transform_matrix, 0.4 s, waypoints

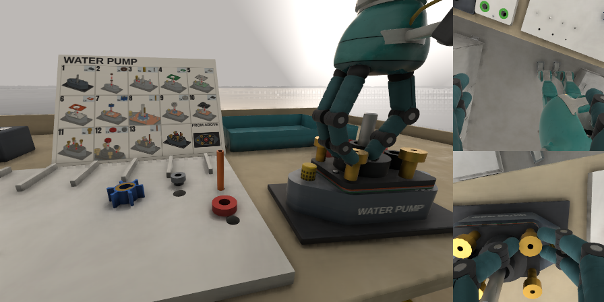R 310 -298 111, -1 0 -100, 39 92 -1, 20, tips 0 -19 145, 12 18 146, -12 20 146. L 344 275 398, 0 0 -100, 0 -100 0, 126, tips 0 75 145, 12 -74 147, -12 -74 147. Base. Head -29 18. Camera 190 -45 183, 83 -45 -31, -48 -88 0
right matrix: -0.923 0.386 -0.008 0.310 0.386 0.923 -0.004 -0.298 0.006 -0.007 -1.000 0.111; gripper: 0.020; thumb: 0.000 -0.019 0.145; index: 0.012 0.018 0.146; middle: -0.012 0.020 0.146
left matrix: 1.000 0.002 0.000 0.344 0.002 -1.000 -0.001 0.275 0.000 0.001 -1.000 0.398; gripper: 0.126; thumb: 0.000 0.075 0.145; index: 0.012 -0.074 0.147; middle: -0.012 -0.074 0.147
base: 0.000 0.000 0.000
head: -0.499 0.319

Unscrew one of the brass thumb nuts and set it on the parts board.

right matrix: -0.265 0.964 -0.015 0.309 0.964 0.265 -0.003 -0.296 0.001 -0.015 -1.000 0.111; gripper: 0.021; index: 0.012 0.020 0.146
head: -0.496 0.317
